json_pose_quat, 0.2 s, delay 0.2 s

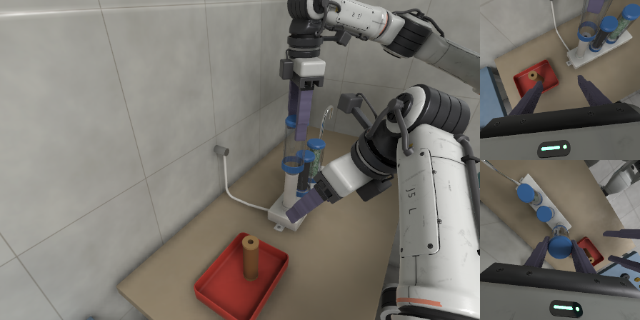R 517 -5 281, 0 0 -100, -55 84 0, 54. L 431 154 206, 45 -24 -86, -47 -88 0, 90. Base. Camera 372 557 549, 40 -75 -53, -89 -46 -2
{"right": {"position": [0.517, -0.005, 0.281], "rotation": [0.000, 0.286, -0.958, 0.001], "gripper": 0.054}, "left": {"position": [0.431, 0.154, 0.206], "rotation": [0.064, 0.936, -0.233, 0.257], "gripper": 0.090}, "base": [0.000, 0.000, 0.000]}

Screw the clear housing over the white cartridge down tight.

{"right": {"position": [0.517, -0.004, 0.237], "gripper": 0.044}}
